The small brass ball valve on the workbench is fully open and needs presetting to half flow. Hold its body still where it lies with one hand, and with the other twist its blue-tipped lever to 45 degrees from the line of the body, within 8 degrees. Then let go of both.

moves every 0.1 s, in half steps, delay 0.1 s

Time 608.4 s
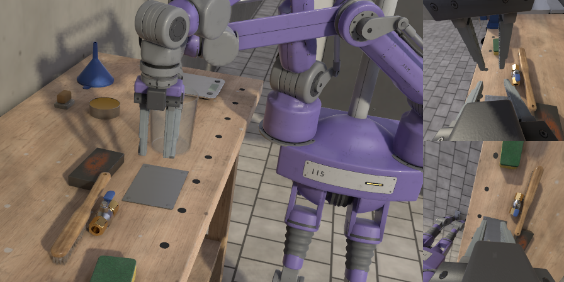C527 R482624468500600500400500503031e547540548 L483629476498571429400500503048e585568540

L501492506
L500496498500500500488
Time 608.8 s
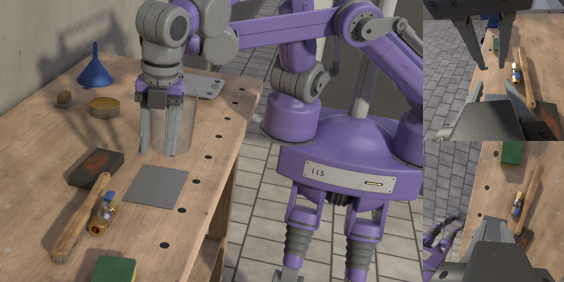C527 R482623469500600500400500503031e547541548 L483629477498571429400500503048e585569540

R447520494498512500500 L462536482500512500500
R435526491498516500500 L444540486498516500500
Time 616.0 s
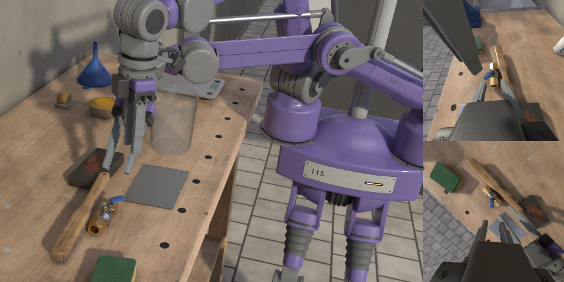C527 R471621469497600499451500587026e542543546 L463638474482569430402497522033e576586539

hold
hold
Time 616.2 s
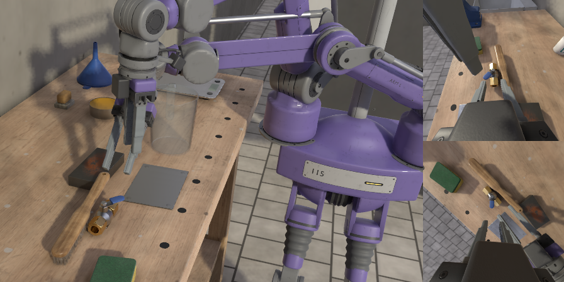C527 R471621469497600499451500587026e542543546 L463638474482569430402497522033e576586539

hold
hold
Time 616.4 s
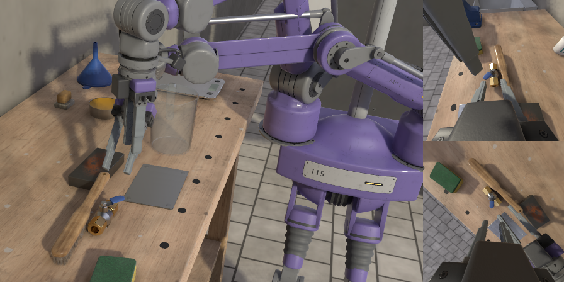C527 R471621469497600499451500587026e542543546 L463638474482569430402497522033e576586539

done
